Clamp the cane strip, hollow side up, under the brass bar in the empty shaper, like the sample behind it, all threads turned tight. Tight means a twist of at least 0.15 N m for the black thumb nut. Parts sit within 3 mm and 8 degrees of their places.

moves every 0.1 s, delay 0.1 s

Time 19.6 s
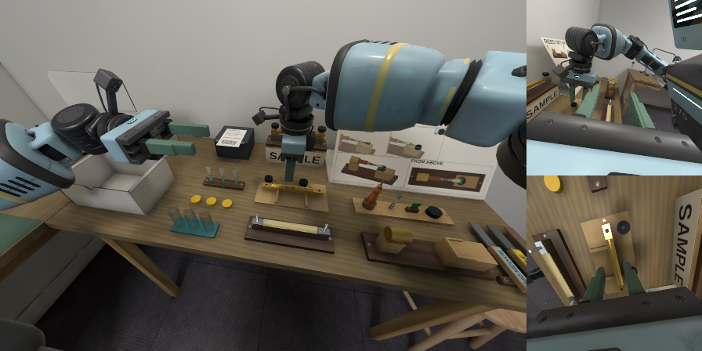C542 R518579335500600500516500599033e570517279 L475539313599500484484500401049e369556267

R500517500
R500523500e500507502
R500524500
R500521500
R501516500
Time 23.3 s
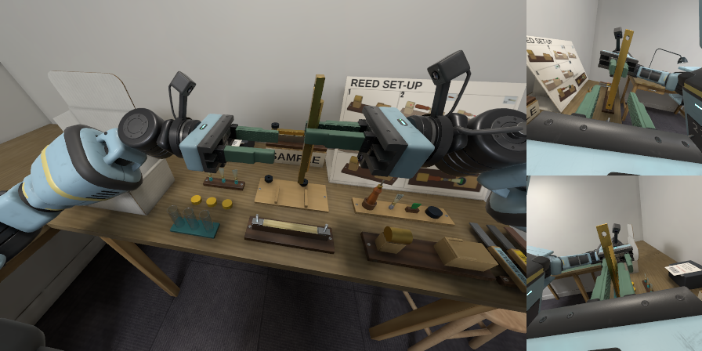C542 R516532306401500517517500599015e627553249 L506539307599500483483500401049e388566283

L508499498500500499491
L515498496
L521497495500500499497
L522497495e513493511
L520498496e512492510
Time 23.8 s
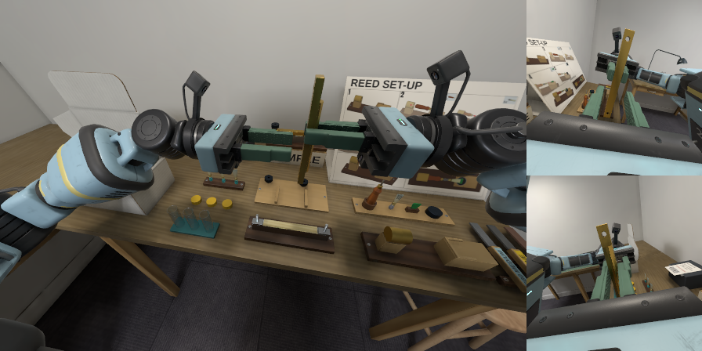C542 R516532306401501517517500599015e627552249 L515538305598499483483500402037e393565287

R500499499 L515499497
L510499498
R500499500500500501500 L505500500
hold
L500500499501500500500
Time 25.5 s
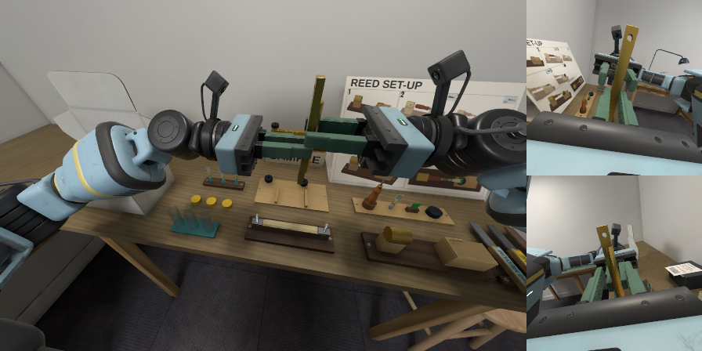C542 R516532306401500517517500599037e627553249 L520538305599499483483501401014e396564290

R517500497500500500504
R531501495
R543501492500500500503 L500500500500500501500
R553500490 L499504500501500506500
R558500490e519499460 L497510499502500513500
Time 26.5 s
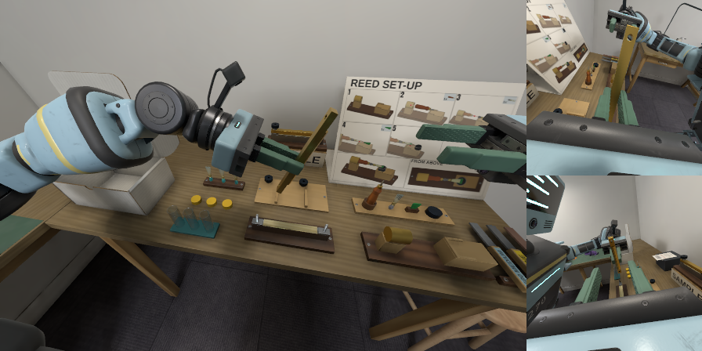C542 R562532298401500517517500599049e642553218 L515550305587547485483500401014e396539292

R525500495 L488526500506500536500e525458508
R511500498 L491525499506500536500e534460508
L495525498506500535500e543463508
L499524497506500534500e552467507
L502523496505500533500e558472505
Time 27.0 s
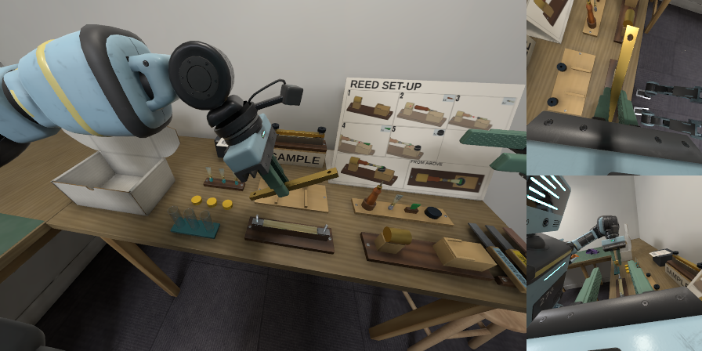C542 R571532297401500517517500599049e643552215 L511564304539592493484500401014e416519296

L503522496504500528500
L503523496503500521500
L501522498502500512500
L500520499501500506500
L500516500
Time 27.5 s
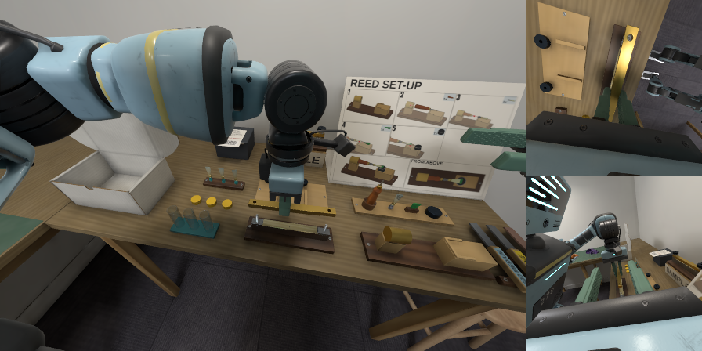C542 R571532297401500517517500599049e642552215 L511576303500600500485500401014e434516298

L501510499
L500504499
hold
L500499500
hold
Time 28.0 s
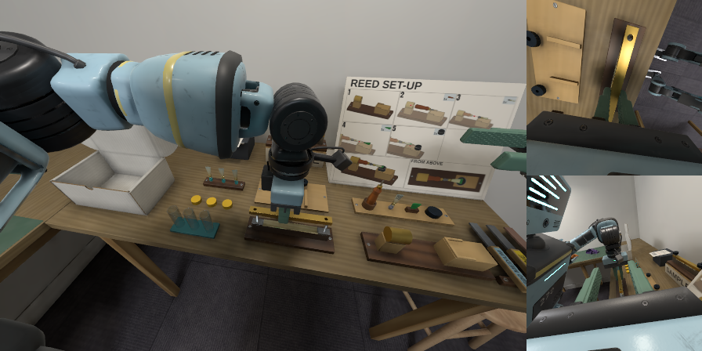C542 R571532297401500517517500599049e642552215 L511580303500600500484500401014e435517298

hold
hold
L500498500
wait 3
L502500498500501500500
L503500497
hold
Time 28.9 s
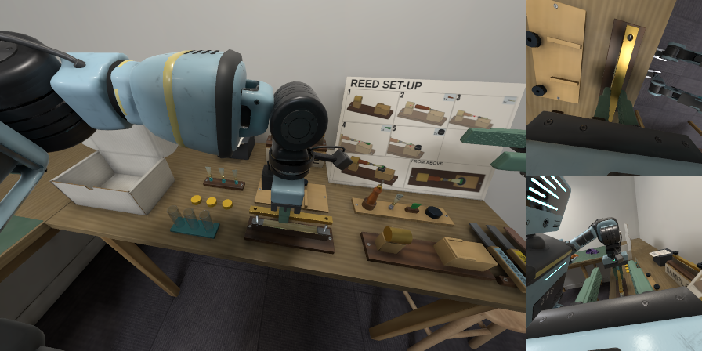C542 R571532297401500517517500599049e643552215 L512580303500600500483499401014e436517298

hold
L500500500
hold
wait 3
L500500499
L500501499e499497499
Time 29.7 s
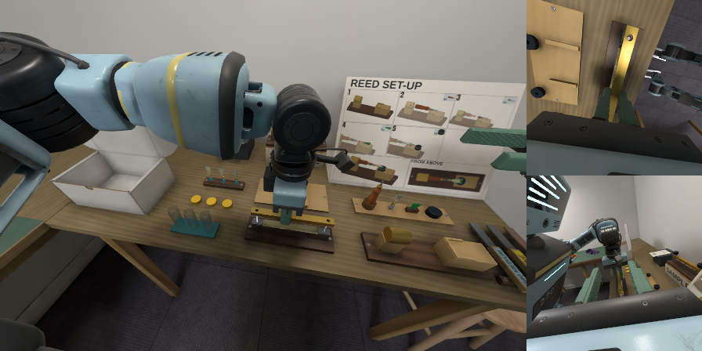C542 R571532297401500517517500599049e642552215 L512580302500600500483500401014e436517299

L500503500
L500504500
L500505500
L500505500
L500505500
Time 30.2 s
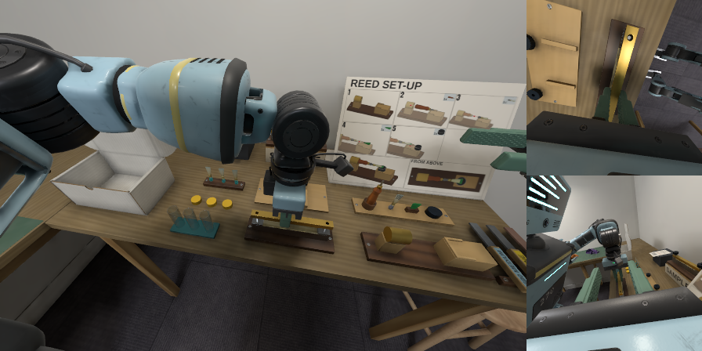C542 R571532297401500517517500599049e642552215 L512583302500600500483500401014e436518299

L500504500
L500504500
L500505500
L500505500
L500504500
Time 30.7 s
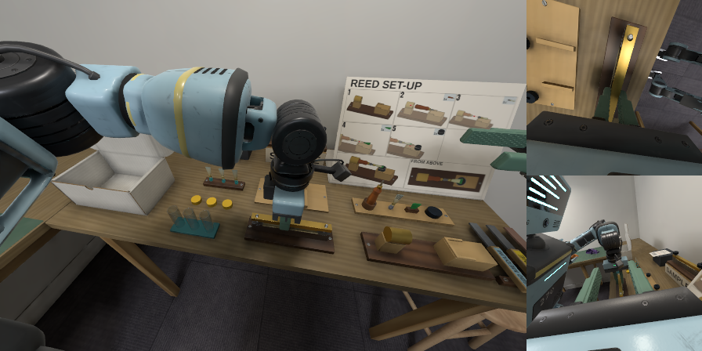C542 R571532297401500517517500599049e642552215 L512586302499600500483500401014e436520299

L500504500
L500504500
L500504500
L500504499500501500500
L500500500500500500500
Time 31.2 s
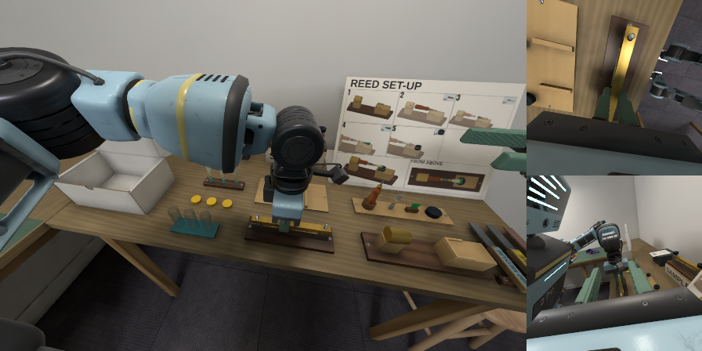C542 R571532297401500517517500599049e643552215 L512587303500600500483500401014e436521300

hold
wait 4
L500500500500501500519
hold
hold
hold
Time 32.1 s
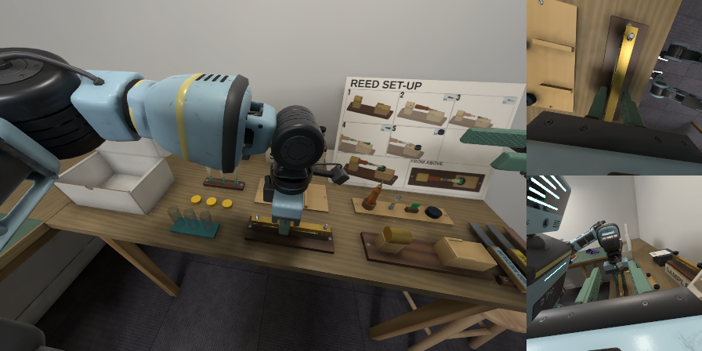C542 R571532297401500517517500599049e642552215 L512587302500600500483500402033e436521300

L500498499
L500494499
L499488502
L498483509500498500500
L497483519500496500504
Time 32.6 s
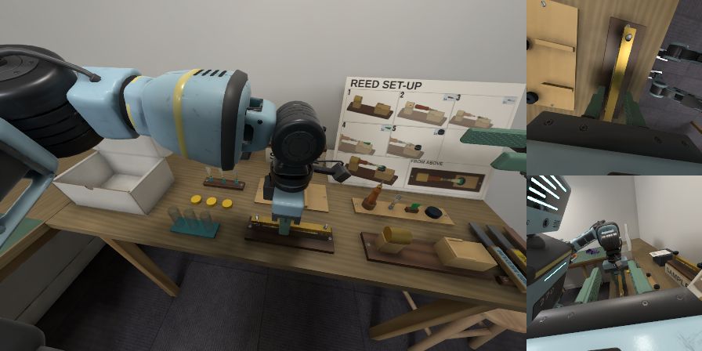C542 R571532297401500517517500599049e642552215 L512584303500600500483500401033e435519299

L495490533500494500500
L492498546500492500503e498504501
L490504555500490500500e502507502
L490506558500490500504e508510503
L490507557500490500500e511512503
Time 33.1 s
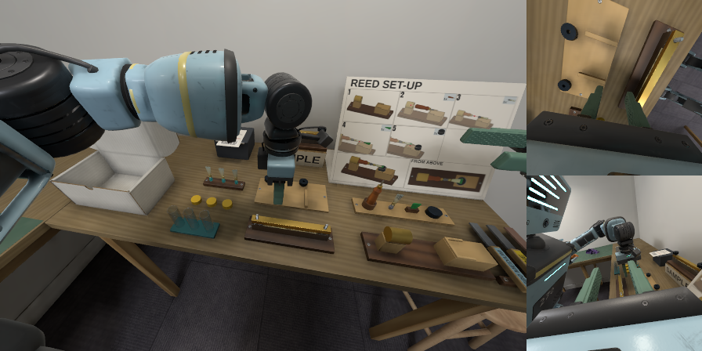C542 R571532296401500517517500599049e642552215 L508580325500600499497499400044e436522300

L491506550501491500500
L493505537501493500500
L495504524501496501500
L498501511
L500500503
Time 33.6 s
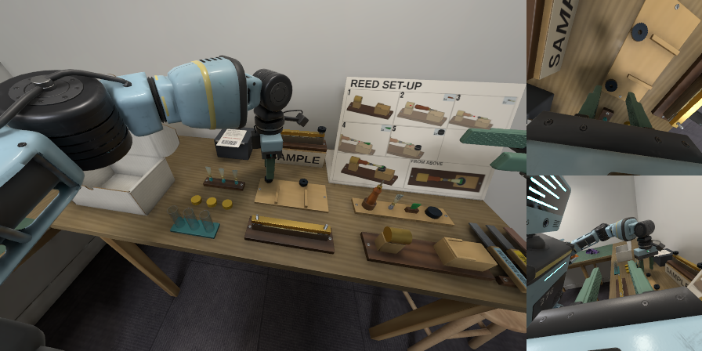C542 R571532297401500517517500599049e642552215 L504583345500600499509499400044e442526301

hold
hold
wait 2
L500501500
L500501501
hold
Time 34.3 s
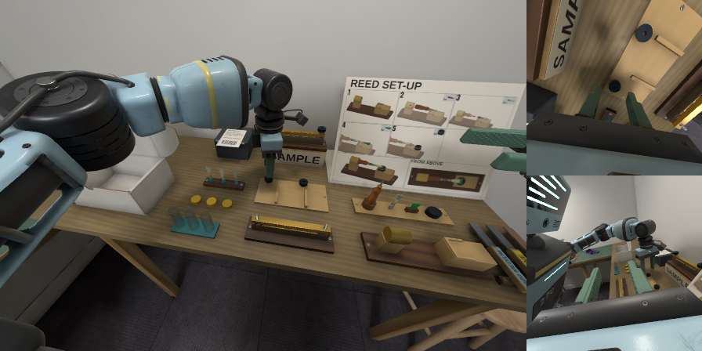C542 R571532297401500517517500599049e642552215 L504583346500600500509500400044e442526301

hold
L501504499500500500497
L501509499
L501514500
L500517500
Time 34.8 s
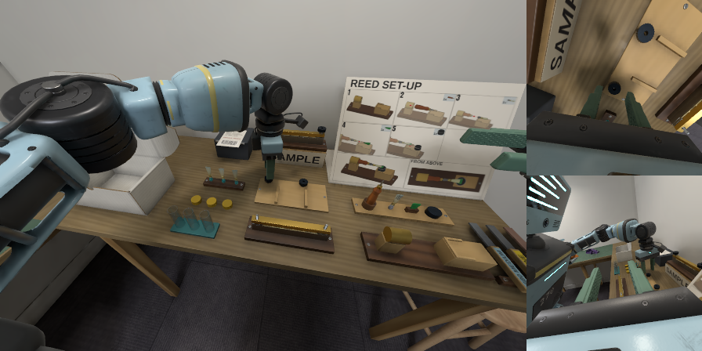C542 R571532297401500517517500599049e642552215 L505587345500600500509500400041e442528301

L500517500
L500515500
L500511500e499503500
L500507499
hold
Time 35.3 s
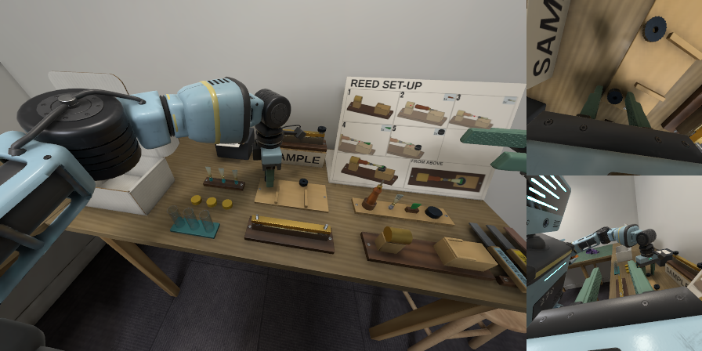C542 R571532296401500517517500599049e642552215 L505593345499600500509500400041e442531302

L500501500
hold
hold
L500500500500499500460
hold
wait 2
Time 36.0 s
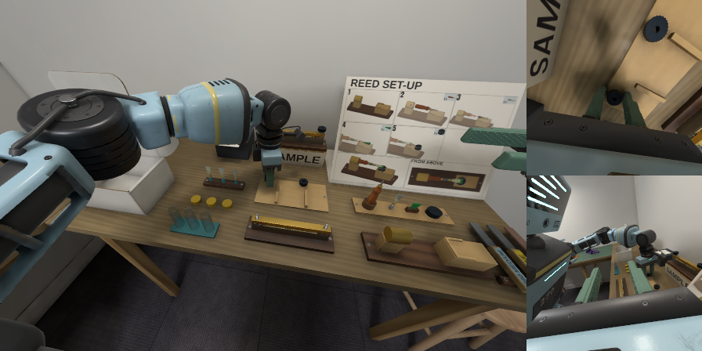C542 R571532296401500517517500599049e642552215 L505594345500600500510500400024e442531302

L500499500
L500494500
L500488499500499499500
L499477493500495499500
L498468486500489500500e491478496
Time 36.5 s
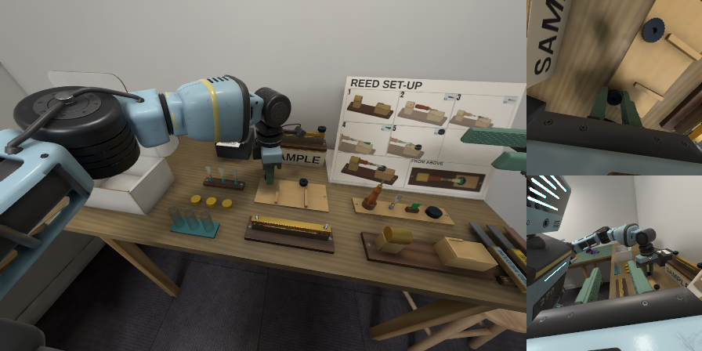C542 R571532296401500517517500599049e642552215 L505590345500600500512500401023e440529301

L496464478499480501500e488472494
L495466472499471500500
L495476472499462500500
L495488474499455500500e487482494
L497495476499451500500e488483493
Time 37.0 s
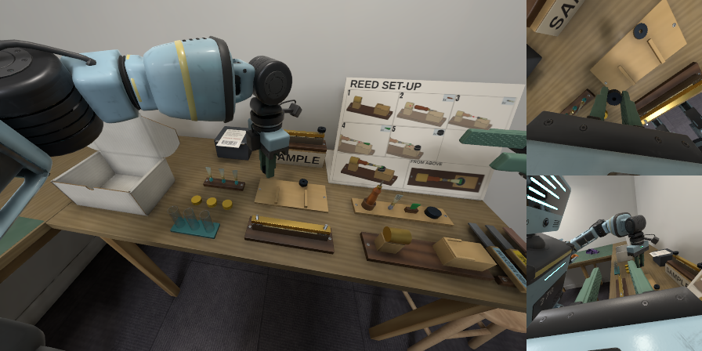C542 R571533297401500517517500599049e643553215 L503575332500600500558500419023e432516298

L497498477499449500500e490486494
L496500478498449500500e492486494
L496500478499449500500e492485493
L496500478499448500500e494483492
L496500477499448500500e494483491
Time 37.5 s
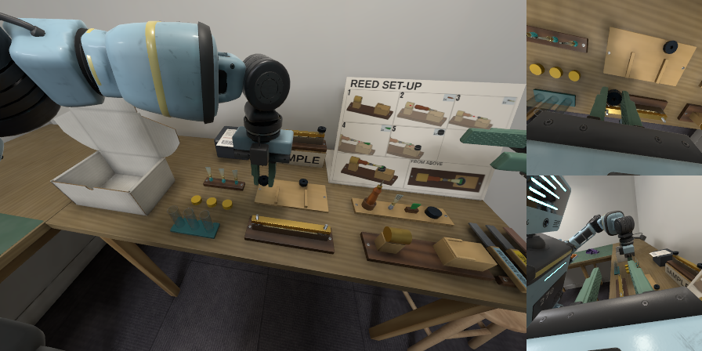C542 R571532297401500517517500599049e643552215 L501574320500600500600500498023e428508294

L496499478499448500500e496482490
L496500478499448501500
L496500479499451500500e494496497
L497500480499454500500e489510504
L497500485499465500500e489514506
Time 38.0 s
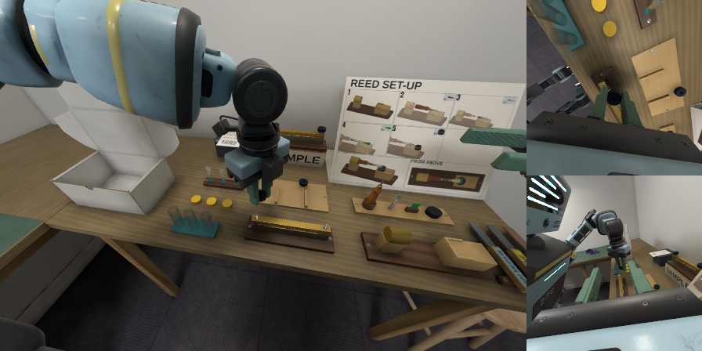C542 R571532297401500517517500599049e642552215 L498574309500600500561500579023e424504292

L498500490500476500500
L499500495500488500500
hold
hold
hold
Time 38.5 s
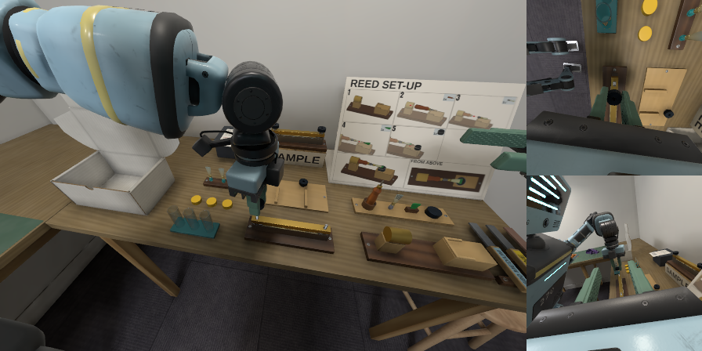C542 R571532297401500517517500599049e642552215 L498574305500600500535500594023e423505292

L500501500
L499503501
L498505501
L498505501
L498505500
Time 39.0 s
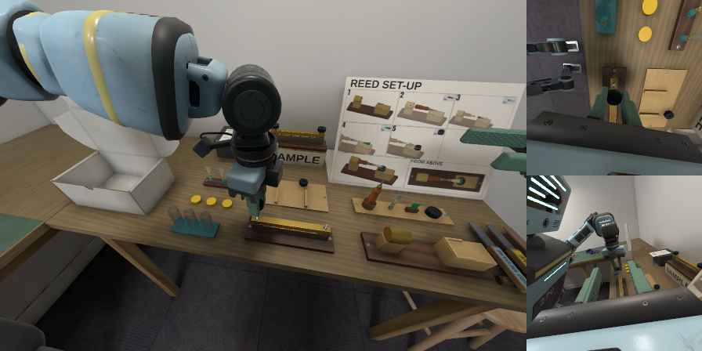C542 R571532297401500517517500599049e642552215 L497576305500600500535500594023e422506292

L499505500
L500506500
L500505500
L500505500
L500505500
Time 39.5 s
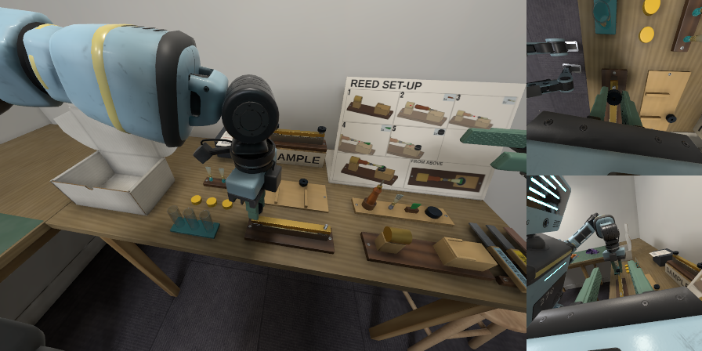C542 R571532297401500517517500599049e642552215 L497578305500600500535500594023e422507293

L500506500
L500506500
L500505500
L500505500
L500505500
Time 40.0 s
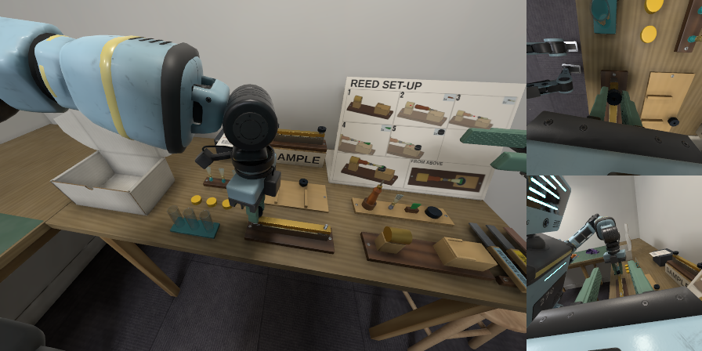C542 R571532297401500517517500599049e642552215 L497581305500600500535500594023e422508294

L500506500
L500506500
L500506501
L500507501
L500500501
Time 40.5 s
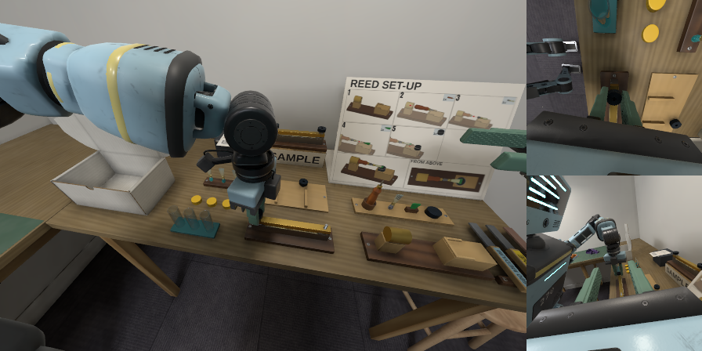C542 R571532297401500517517500599049e643552215 L497583305500600500535500594023e423509294

hold
hold
hold
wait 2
L500500500500523500500
L500500500501547500500e497510504
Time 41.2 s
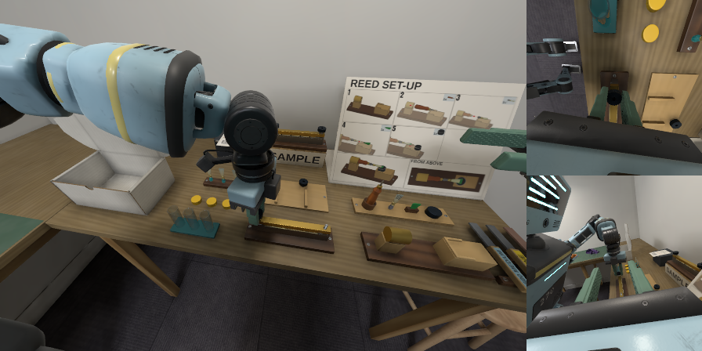C542 R571532297401500517517500599049e642552215 L497583305500600500539500592023e422510295

L500500500501557500500
L500501500501558500500e497511504
L500501500501558499500
L500501500501559499500
L499501500501559499500e498510503
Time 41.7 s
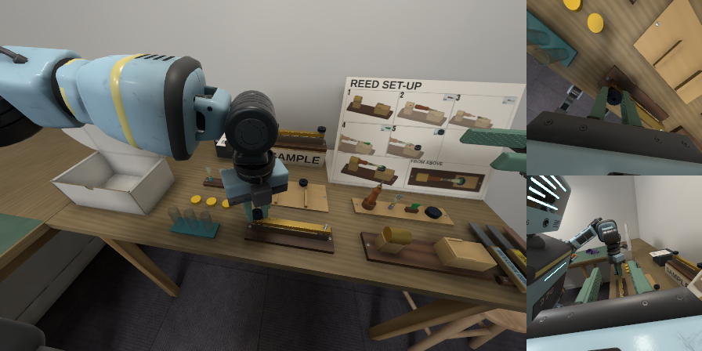C542 R571533297401500517517500599049e642552215 L497583305500600500599500513023e421517297

L499501500501558499500
L499501500501558499500
L499501500500558499500e496509502
L499501500500558499500
L498501500500558499500
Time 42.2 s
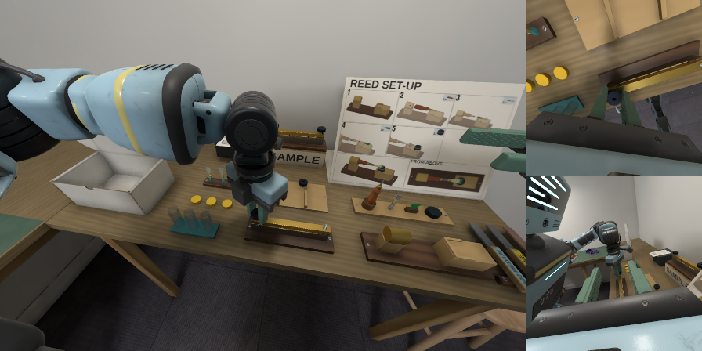C542 R571532297401500517517500599049e642552215 L497583305500600500558500419023e420522298

L498501500500558499500e499509502
L498501500501559499500
L498501501501558500500e497506501
L498501501501558500500
L498501501501558500500
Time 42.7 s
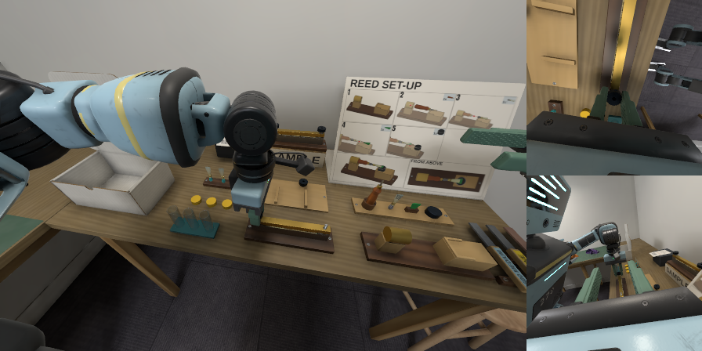C542 R571532296401500517517500599049e642552215 L497583305500600500456500410023e420526299

L498501501501558500500e499507501
L498501501501558499500
L498501502501558499500e499506501
L498501502501559499500
L499501502501559499500e497504500
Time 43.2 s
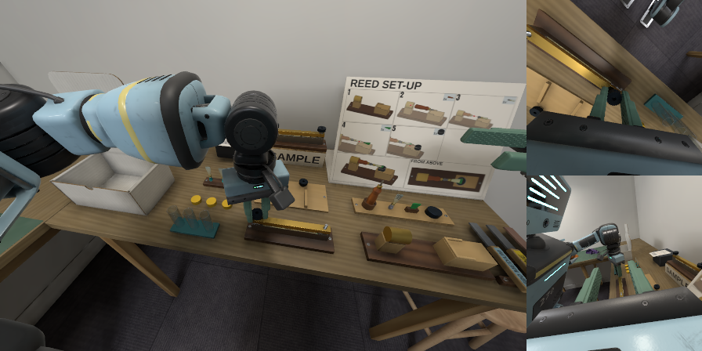C542 R571532296401500517517500599049e642552215 L497582305499600499400499496023e420529300

L499501502501558499500
L499501502501558498500
L499501502501558498500e498508501
L499501501501554499500
L499501501500534499500
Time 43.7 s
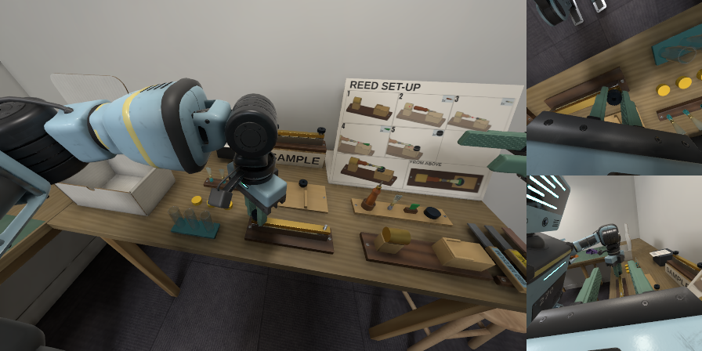C542 R571532296401500517517500599049e642552215 L497582305500600500448500585023e420533301

L499501501500513499500
hold
L499501501500500500500
L500500500
hold
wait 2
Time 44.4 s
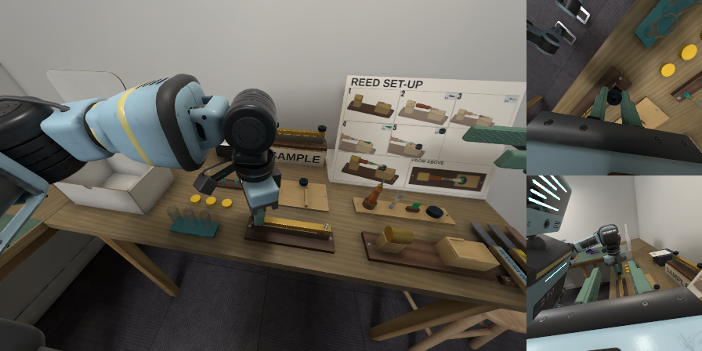C542 R571531296401500517517500599049e642552215 L497582305500600500467500594023e420533300

L500500500500500500510
hold
hold
hold
L500500500500498500500
L500500501500481500500
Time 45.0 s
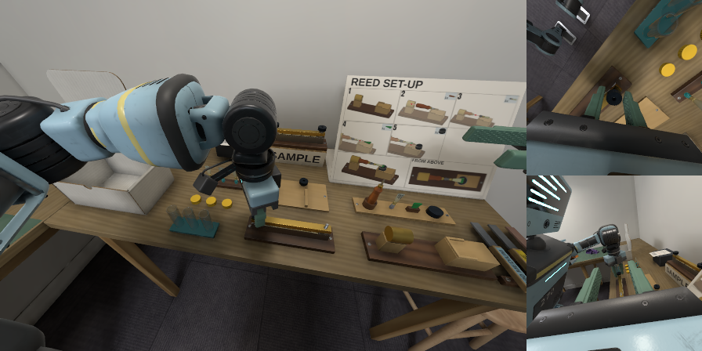C542 R571531296401500517517500599049e642552215 L497582305500600500466500594033e420533300

L499501501500458500500
L499501501500444500500e500494499
L500500500499441500500
L500500500499439500500e501493499
L500500500499439501500
